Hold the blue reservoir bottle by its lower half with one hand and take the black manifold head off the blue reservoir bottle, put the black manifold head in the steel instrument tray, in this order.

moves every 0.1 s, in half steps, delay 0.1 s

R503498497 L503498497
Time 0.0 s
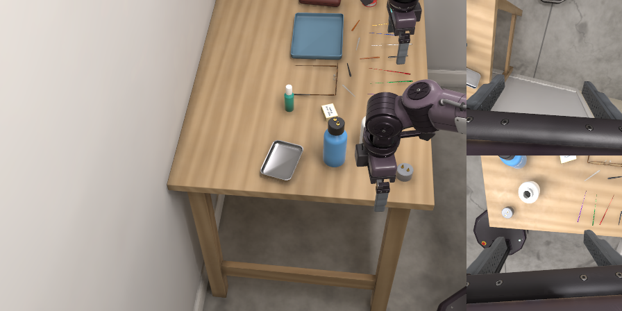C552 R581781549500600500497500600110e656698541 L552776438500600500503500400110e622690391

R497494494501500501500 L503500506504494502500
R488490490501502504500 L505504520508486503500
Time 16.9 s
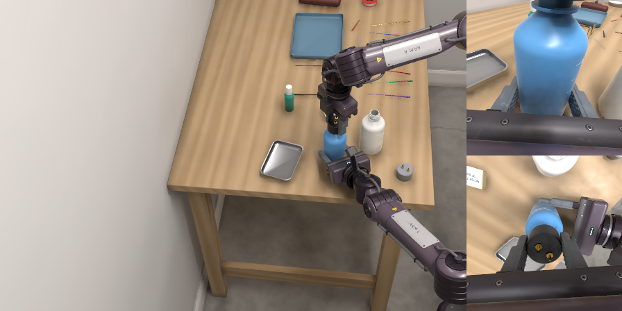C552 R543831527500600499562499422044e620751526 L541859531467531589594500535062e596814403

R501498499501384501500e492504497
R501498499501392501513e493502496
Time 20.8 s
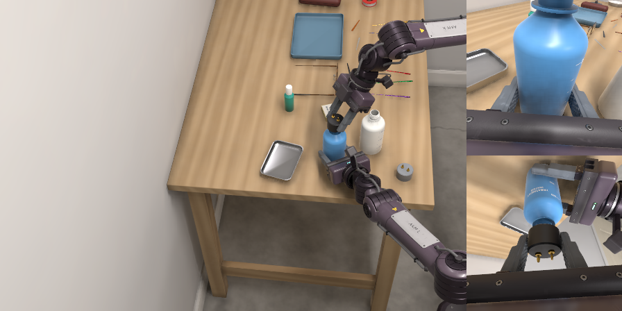C552 R542828527455587478544500410044e646778557 L541859531467531589594500535062e596814403

R501470499509500524500
R493468498509504527500
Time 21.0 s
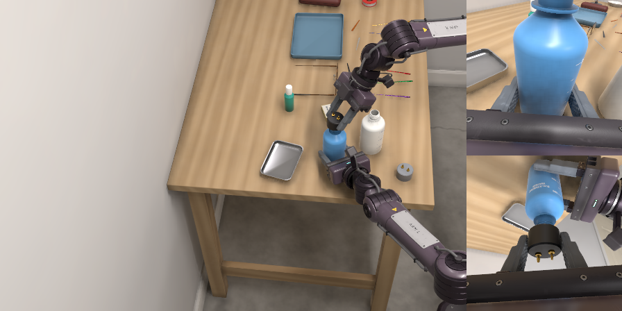C552 R542825527448583481543506410044e649782559 L541859531467531589594500535062e596814403

R477472497506510527500
R449486496502520520500
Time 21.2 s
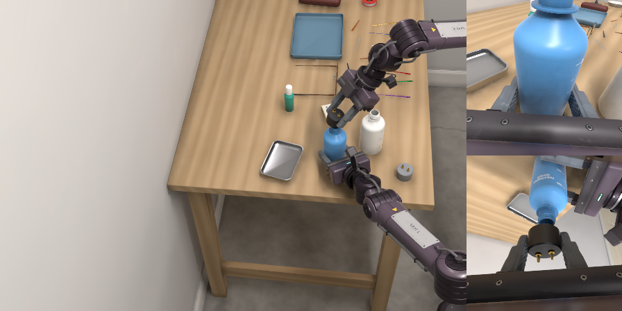C552 R541822527441579483542512410044e650784560 L541859531467531589594500535062e596814403

R425500496495528513500e461454482
R412518497490536507500e439442470
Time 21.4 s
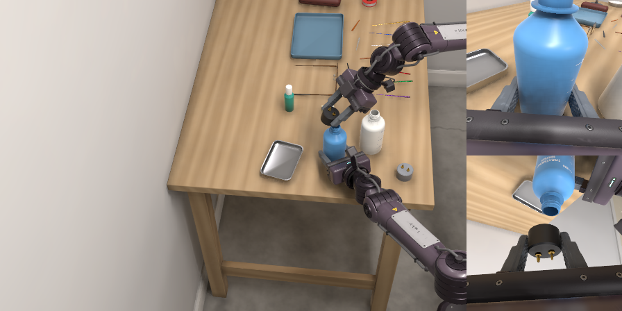C552 R533820527433574490531515406044e647780558 L542859531467531589594500535062e596814403

R411534499489542502500e421444459
R419552499487544495500
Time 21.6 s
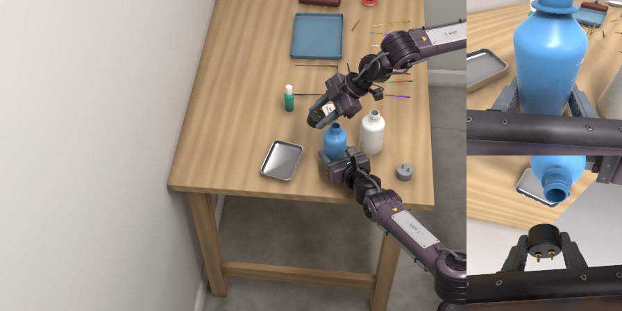C552 R526822527432573495521513403044e643776556 L542859531467531589594500535062e596814403

R429566498485544490500
R443578498486542483500
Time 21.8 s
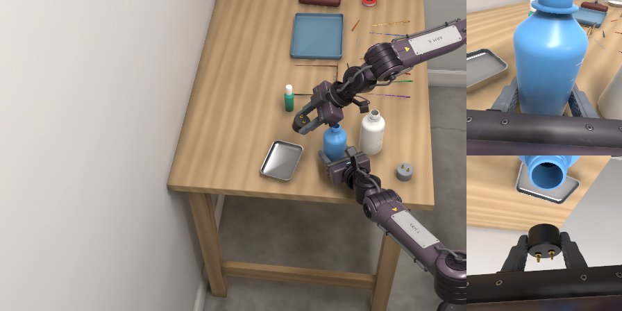C552 R516828527433574503505508400044e634771551 L541859531467531589594500535062e596814403

R458588499488536478500
R472590496491526479500
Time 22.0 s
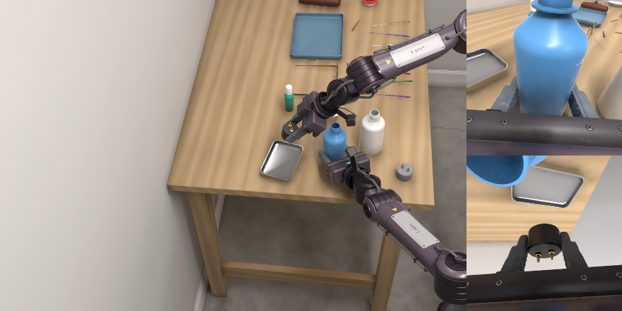C552 R510837527439578509489503401044e623769544 L541859531467531589594500535062e596814403

R483588497493516481500
R493576498498506489500
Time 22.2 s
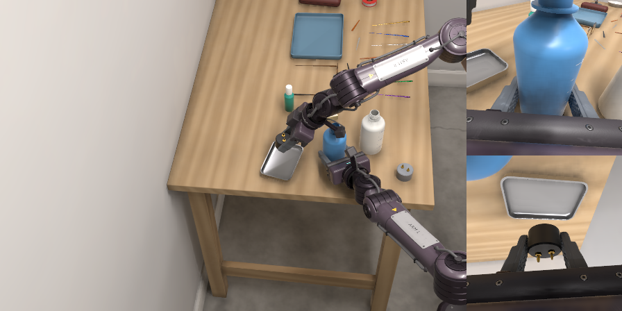C552 R505849527448585512477500403044e611772535 L541859531467531589594500535062e596814403

R499560499499502496500e473534489
R503540497e484530498
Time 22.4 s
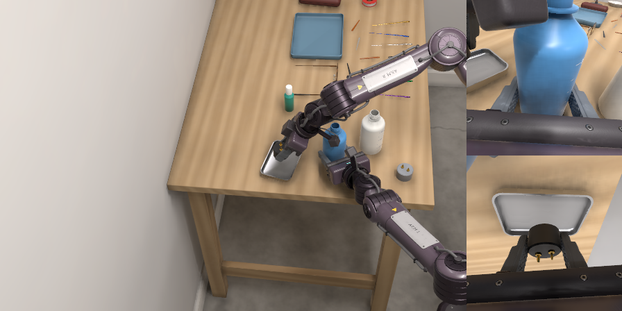C552 R504856527451586512476500403044e609773534 L541859531467531589594500535062e596814403

R503526497
R503514497
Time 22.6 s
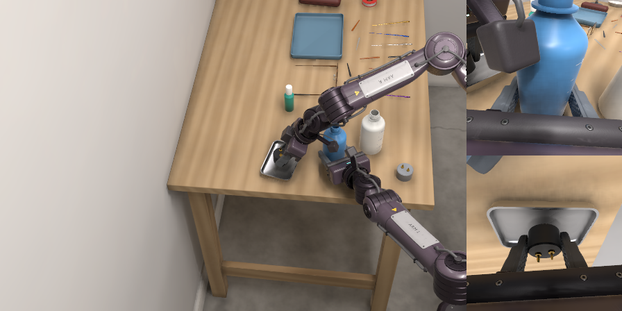C552 R504862527452587512475500403044e608777534 L541859531467531589594500535062e595814402

R501506499
hold
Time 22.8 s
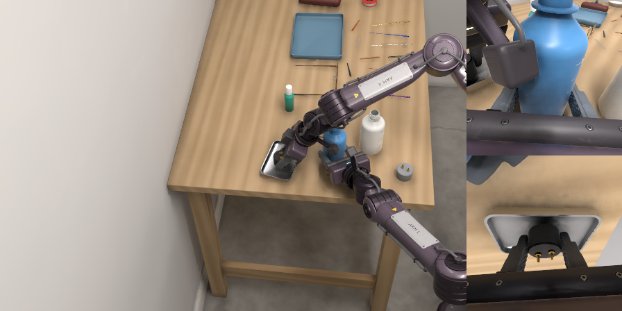C552 R504863527451587512476500403044e607777534 L541859531467531589594500535062e596814403

hold
R503502500500500500510 L501498499500500500520
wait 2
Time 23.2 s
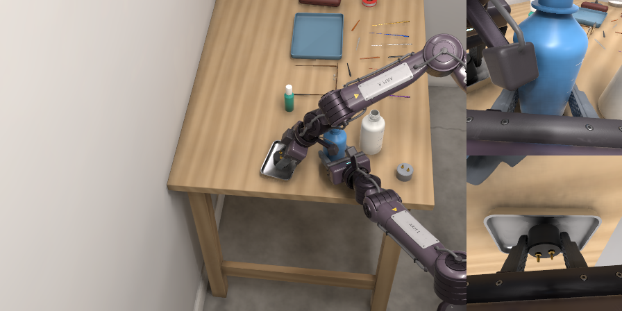C552 R504863527451586512476500403044e607777534 L541859531467531589594500535062e596814403

hold
R501500499
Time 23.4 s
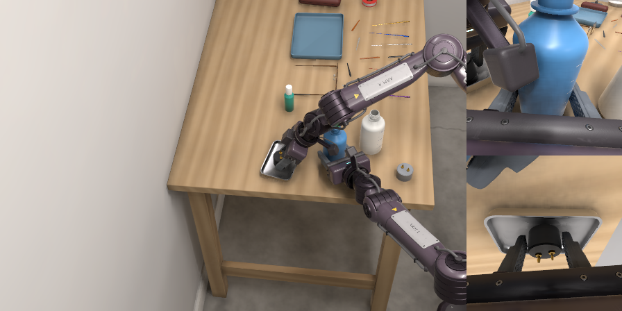C552 R504864527451587512476500403054e607777534 L541859531467531589594500535073e596814403

hold
R504488496 L506494492
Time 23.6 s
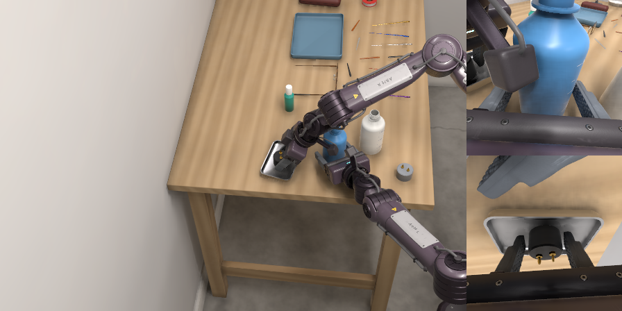C552 R504864527452587512475500403054e607777534 L541859531467531589594500535082e596814403

R506476497 L508490485
R504456499 L511484471500500500528
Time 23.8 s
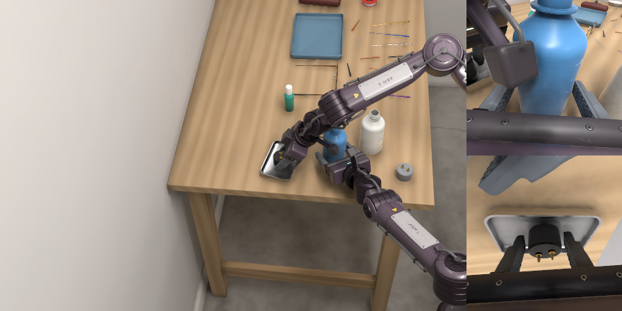C552 R505862527451587512476500403054e608776535 L542858530467531589594500535082e595813401

R506432497 L517476454
R509416495500500500534 L523468440
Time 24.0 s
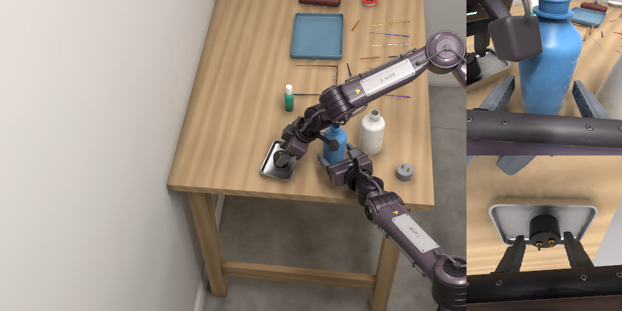C552 R505857527451587512476500403054e609775535 L543857527467531589594500535082e594812398

R510410496 L526462431
R509424497 L527464433
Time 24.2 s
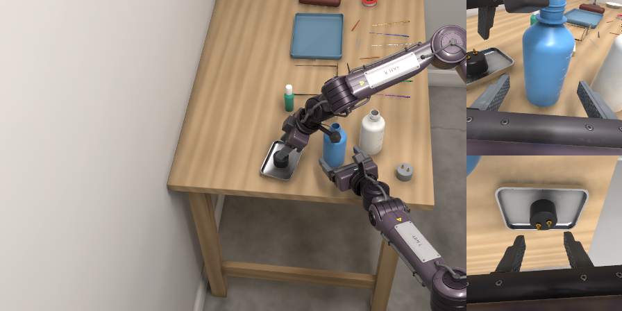C552 R506845526451586512476500403054e612769534 L546852517466531589594500535110e590807385

R506450497 L524468438e492470436
R503474500 L518474452
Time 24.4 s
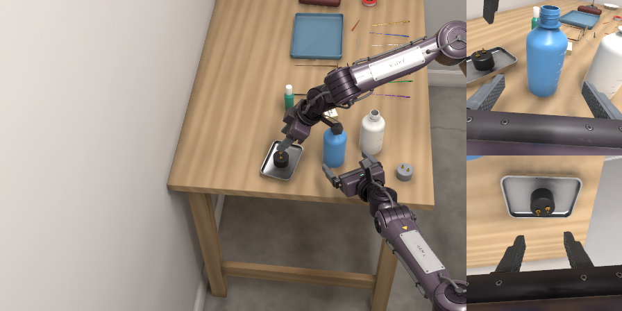C552 R506839526451586512476500403065e613767534 L549848511466531589594500535110e589804378

R501488499 L512482469
L508488482
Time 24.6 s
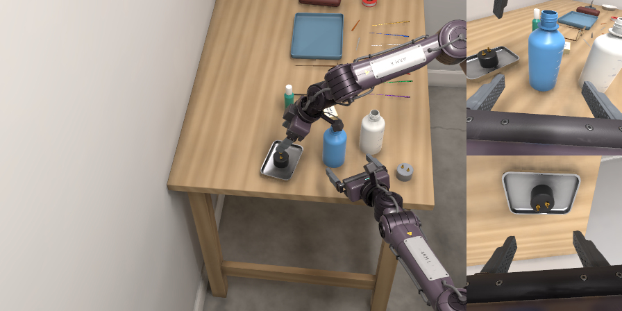C552 R506838526451587512476500403088e613766534 L550847507466531589594500535110e589802374

hold
L503498497
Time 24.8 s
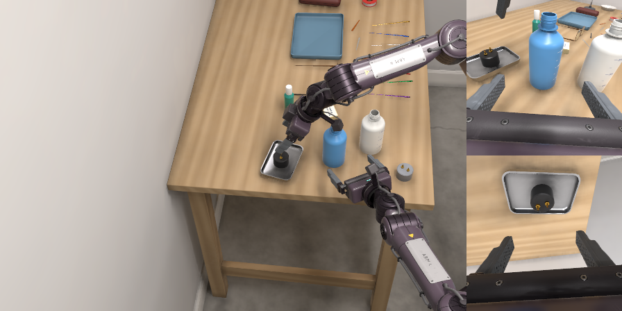C552 R506838526451587512476500403088e613766534 L551846506467531589594500535110e589802373

hold
hold
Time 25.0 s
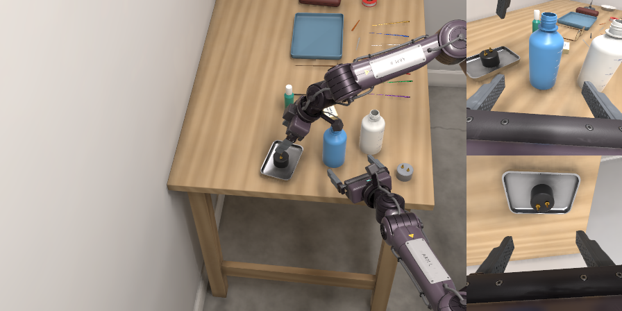C552 R506838526451587512476500403088e613766534 L551846506467531589594500535110e589802373

hold
hold
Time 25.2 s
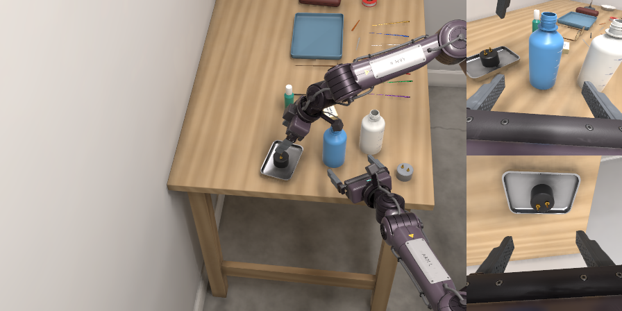C552 R506838526451587512476500403088e613766534 L551846506467531589594500535110e589802373

hold
hold
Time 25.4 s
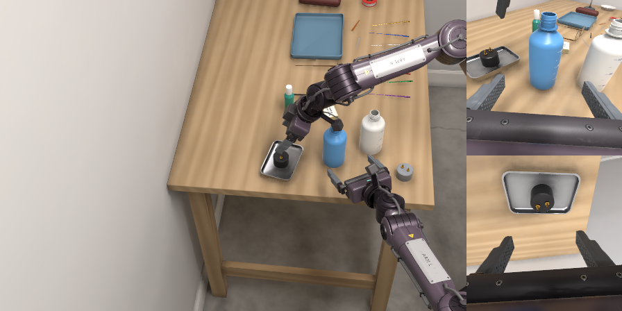C552 R506838526451587512476500403088e613766534 L551846506467531589594500535110e589802373

hold
hold
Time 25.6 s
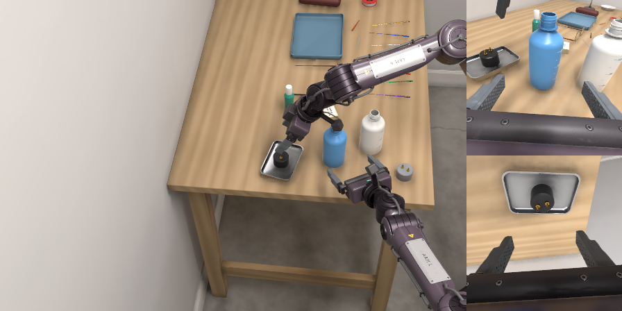C552 R506838526451587512476500403088e613766534 L551846506467531589594500535110e589802373

done
